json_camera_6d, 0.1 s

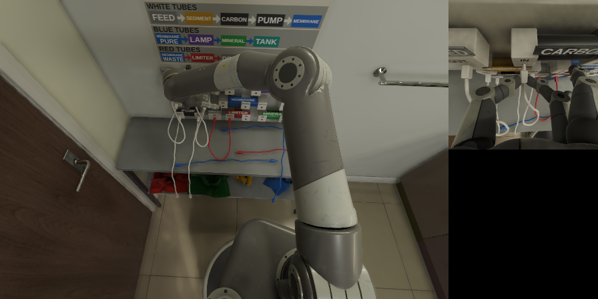R -128 -227 961, 7 -9 99, 99 10 -6, 7, tips 0 -15 175, 30 97 176, 0 15 177, -30 103 174. Base. Head 22 60. Camera 1771, 0 -50 -86
{"arm": {"position": [-0.128, -0.227, 0.961], "rotation": [0.094, -0.990, -0.101, 0.993, 0.100, -0.061], "gripper": 0.007, "thumb": [0.000, -0.015, 0.175], "index": [0.030, 0.097, 0.176], "middle": [0.000, 0.015, 0.177], "ring": [-0.030, 0.103, 0.174]}, "base": [0.000, 0.000, 0.000], "head": [0.382, 1.044]}

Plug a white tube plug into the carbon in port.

{"arm": {"position": [-0.127, -0.231, 0.960], "rotation": [0.094, -0.990, -0.102, 0.993, 0.101, -0.061], "gripper": 0.000, "thumb": [0.000, 0.006, 0.165], "index": [0.030, 0.097, 0.176], "middle": [0.000, -0.019, 0.159], "ring": [-0.030, 0.109, 0.170]}, "base": [0.000, 0.000, -0.001], "head": [0.382, 1.043]}
